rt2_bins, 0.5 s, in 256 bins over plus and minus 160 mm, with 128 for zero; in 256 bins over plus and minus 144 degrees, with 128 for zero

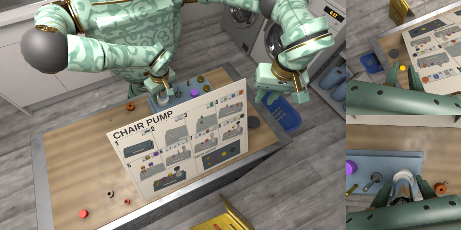R 325 -3 91, 0 0 -100, 26 -96 0, 61. L 571 233 255, 0 -1 -100, -55 -84 1, 24. Base. Camera 754 -124 729, -45 17 -87, 40 92 -3

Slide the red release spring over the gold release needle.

0 128 128 152 128 128 128 114 128 128 128 128 128 128 200 128 128 128
